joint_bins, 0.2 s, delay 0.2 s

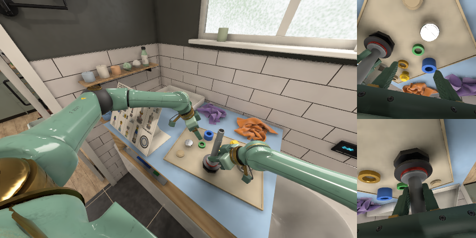R joints 80 22 -99 94 82 -41 16, 480 61 963, 20 63 -75, -95 31 1, 27. L joints 88 45 -95 92 106 -62 9, 553 173 1008, 25 -38 -89, 81 59 -2, 78. Torso joints 396. Base. Camera 122 42 1444, 68 38 -63, 49 -87 0

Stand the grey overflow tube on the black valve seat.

128 129 128 129 127 128 129 110 128 128 128 128 128 128 128 180 128 128 128 128
